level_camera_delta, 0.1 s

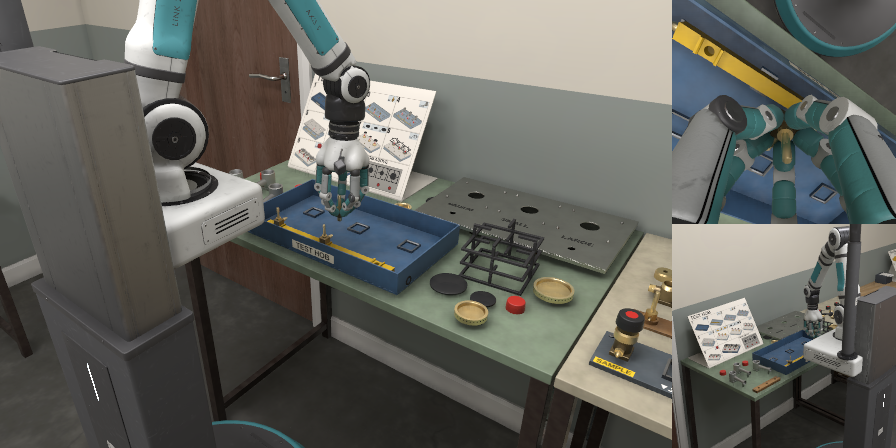R -4 495 1001, -7 99 -8, -53 3 85, 14, tips 0 -15 146, 14 -5 146, 9 12 146, -9 13 146, -16 -5 146. Base. Camera 632, -1 47 88, 100 3 0

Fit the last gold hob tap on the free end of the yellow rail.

R543496469499500499486t500516490i479507485m488481485r515484487l520505487 B500500500
